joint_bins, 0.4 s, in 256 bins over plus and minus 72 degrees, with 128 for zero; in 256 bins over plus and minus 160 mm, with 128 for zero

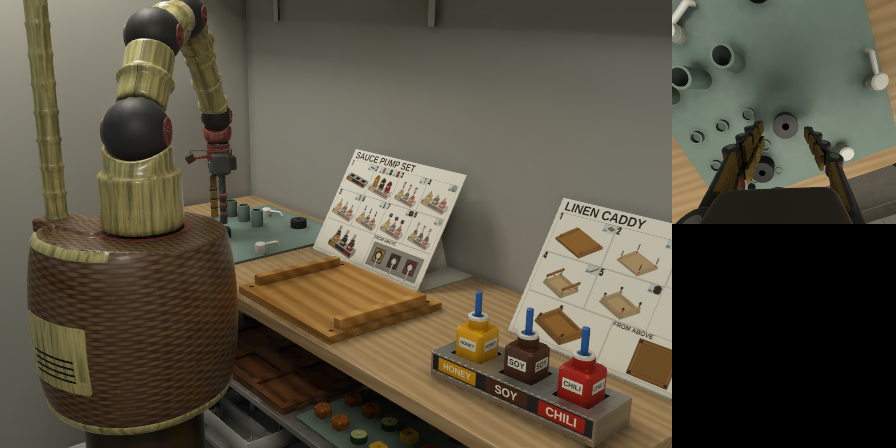R joints -31 41 30 66 0 43 69, 621 358 77, 0 -1 -100, -60 -80 1, 65. Torso joints 345. Base. Camera -937 -1148 664, 78 56 -28, 58 -82 0

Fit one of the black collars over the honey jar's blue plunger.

128 129 128 127 128 127 129 125 128 128 128 128
